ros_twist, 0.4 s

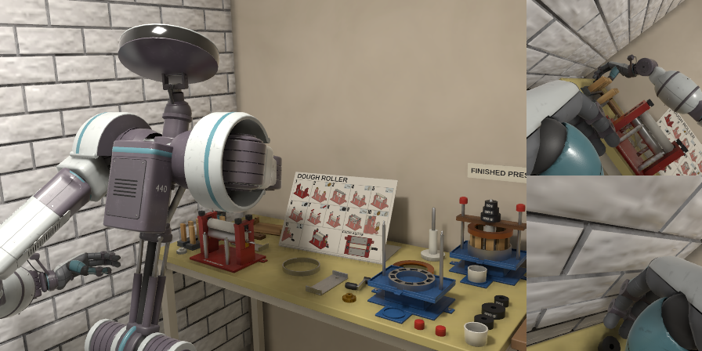R 804 410 32, 0 -1 -100, 84 54 0, 35, tips 21 30 153, 34 86 154, 9 86 154. L 135 369 82, 46 -89 -4, -89 -46 -3, 60, tips 21 -18 153, 30 -98 155, 6 -98 155. Base. Camera -933 -864 675, 84 50 -20, 51 -86 -5

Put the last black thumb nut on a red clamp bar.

right_twist: {linear: {x: 0.001, y: -0.001, z: -0.027}, angular: {x: 0.00, y: 0.00, z: 0.00}}
right_gripper: {position: 0.035}
right_thumb: {thumb_x: 0.000, thumb_y: 0.000, thumb_z: 0.000}
right_index: {index_x: 0.000, index_y: 0.000, index_z: 0.000}
right_middle: {middle_x: 0.000, middle_y: 0.000, middle_z: 0.000}
left_twist: {linear: {x: 0.000, y: 0.000, z: 0.000}, angular: {x: 0.00, y: 0.00, z: 0.00}}
left_gripper: {position: 0.060}
left_thumb: {thumb_x: 0.000, thumb_y: 0.000, thumb_z: 0.000}
left_index: {index_x: 0.000, index_y: 0.000, index_z: 0.000}
left_middle: {middle_x: 0.000, middle_y: 0.000, middle_z: 0.000}
cmd_vel: {linear: {x: 0.000, y: 0.000}, angular: {z: 0.000}}
